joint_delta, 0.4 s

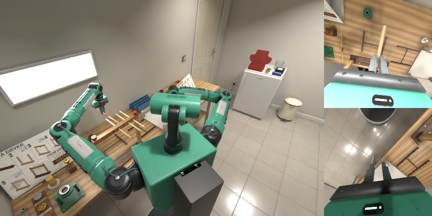R joints 96 59 -82 122 100 -100 -97, 474 -268 1130, 0 0 -100, 34 94 0, 22. L joints 103 29 -91 68 97 -98 -118, 725 210 1176, 1 2 -100, 39 -92 -1, 9. Torso joints 687. Base. Camera -296 235 1865, 71 -38 -59, -48 -87 -2

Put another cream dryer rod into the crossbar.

R501500501499501499500500 L512489497502523490484491 T499
